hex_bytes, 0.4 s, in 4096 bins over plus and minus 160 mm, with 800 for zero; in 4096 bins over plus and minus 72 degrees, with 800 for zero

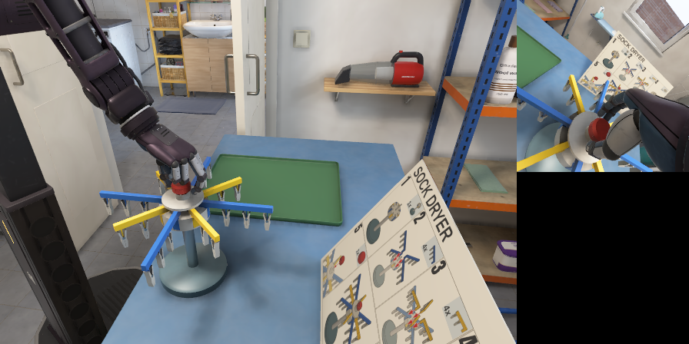R -140 337 520, 0 100 0, 96 0 -28, 40, tips 13 13 104, 19 65 105, 5 65 105, -8 33 55, -18 33 49. Base. Camera 556, -1 52 86, 100 1 0

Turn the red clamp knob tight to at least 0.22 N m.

7FB7F68037FB7F577BAD280181E8018047BE8008007AC800800800800800800800800800800
